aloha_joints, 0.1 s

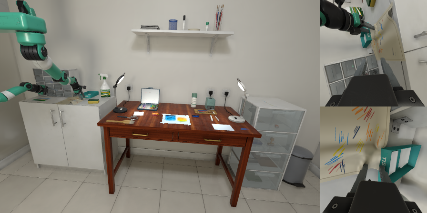R joints -14 49 33 -10 -49 -72, 604 -89 76, 56 0 -83, 83 -1 56, 33. L joints -16 -6 114 2 -43 -92, 441 70 156, 87 -27 -41, -39 12 -91, 40. Torso joints 271. Base. Camera -878 -999 517, 95 7 -31, 8 -100 4
[-0.272, -0.101, 1.996, 0.038, -0.745, -1.609, 0.50, -0.236, 0.855, 0.573, -0.179, -0.852, -1.250, 0.41, 0.271, 0.000, 0.000, 0.000]

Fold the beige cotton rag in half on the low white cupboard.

[-0.273, -0.106, 2.003, 0.036, -0.748, -1.607, 0.50, -0.236, 0.835, 0.596, -0.171, -0.874, -1.254, 0.48, 0.270, 0.000, 0.000, 0.000]
